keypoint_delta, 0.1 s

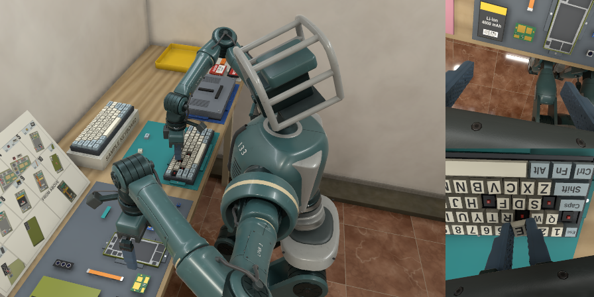R -120 834 972, 0 100 0, 3 0 -100, 18. L -149 683 495, 0 100 0, 22 0 98, 110. Base. Camera 887, 3 64 77, 100 -4 0

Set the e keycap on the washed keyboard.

R505504496509499495494499506 B500500500
